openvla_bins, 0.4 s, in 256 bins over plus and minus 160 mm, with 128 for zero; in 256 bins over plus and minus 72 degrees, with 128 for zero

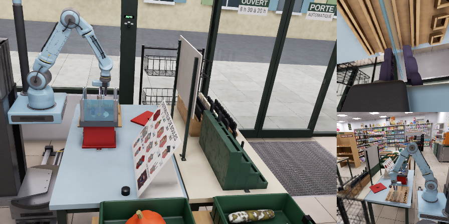R -404 -115 1857, -13 90 41, -98 -5 -20, 16. Base. Camera 1625, 9 -90 -42

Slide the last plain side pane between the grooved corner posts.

125 133 129 128 128 128 57 128 128 128
